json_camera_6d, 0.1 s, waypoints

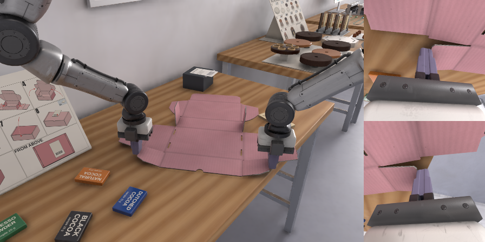R 263 119 838, 3 87 49, 98 7 -17, 0. L -141 86 908, 0 87 50, 98 9 -16, 0. Base. Camera 1351, -1 -87 -49
{"right": {"position": [0.263, 0.119, 0.838], "rotation": [0.185, -0.490, 0.852, 0.982, 0.070, -0.173], "gripper": 0.000}, "left": {"position": [-0.141, 0.086, 0.908], "rotation": [0.188, -0.486, 0.853, 0.982, 0.092, -0.164], "gripper": 0.000}, "base": [0.000, 0.000, 0.000]}

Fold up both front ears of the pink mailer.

{"right": {"position": [0.246, 0.094, 0.828], "rotation": [0.186, -0.490, 0.852, 0.982, 0.081, -0.168], "gripper": 0.000}, "left": {"position": [-0.124, 0.064, 0.892], "rotation": [0.186, -0.487, 0.853, 0.982, 0.081, -0.168], "gripper": 0.001}, "base": [0.000, 0.000, 0.000]}
